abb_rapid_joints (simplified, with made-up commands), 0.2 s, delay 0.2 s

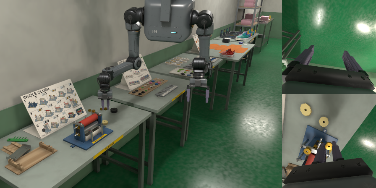R joints -8 -3 20 99 -31 -91 -12, 367 -322 161, 0 0 -100, -38 93 0, 23. L joints -11 6 0 126 1 -95 -1, 417 279 328, 34 8 -94, 2 100 10, 94. Torso joints 713. Base. Camera 1787 349 908, -89 -26 -38, -29 96 2
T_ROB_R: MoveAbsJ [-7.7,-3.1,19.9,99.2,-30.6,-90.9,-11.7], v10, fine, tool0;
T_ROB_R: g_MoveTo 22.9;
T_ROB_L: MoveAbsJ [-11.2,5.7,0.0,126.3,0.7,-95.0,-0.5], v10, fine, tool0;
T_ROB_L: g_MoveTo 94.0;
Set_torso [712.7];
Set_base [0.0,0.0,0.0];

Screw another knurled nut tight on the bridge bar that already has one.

T_ROB_R: MoveAbsJ [2.2,-1.0,22.2,90.7,-39.4,-93.0,-26.8], v200, fine, tool0;
T_ROB_R: g_MoveTo 10.4;
T_ROB_L: MoveAbsJ [-11.3,5.6,0.0,126.4,0.7,-95.0,-0.6], v10, fine, tool0;
Set_base [0.1,-0.1,0.0];
